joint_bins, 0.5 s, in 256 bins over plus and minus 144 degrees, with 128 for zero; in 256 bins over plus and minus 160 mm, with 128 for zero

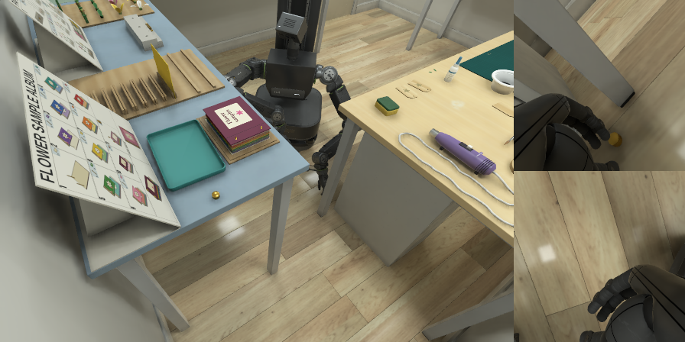R joints 102 22 -115 119 -99 50 28, 414 47 265, 27 78 -57, -18 -54 -82, 18, tips 13 24 105, 20 55 105, 5 55 105, -8 34 56, -18 33 50. L joints 34 41 -59 89 13 -71 83, 540 267 63, 0 -1 -100, -84 -55 0, 22, tips 13 -23 104, 20 -57 105, 5 -57 105, -8 -34 55, -18 -33 50. Torso joints 51. Base. Camera 1530 57 1368, -63 -11 -77, -17 98 1

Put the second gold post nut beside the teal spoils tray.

128 128 128 128 128 128 128 58 128 128 128 128 128 128 128 128 128 128 128 128 128 128 128 129 126 128 123 128 131 127 80 128 128 128 128 128 128 128 128 128 128 128 128 128 128 128 128 128 128 128
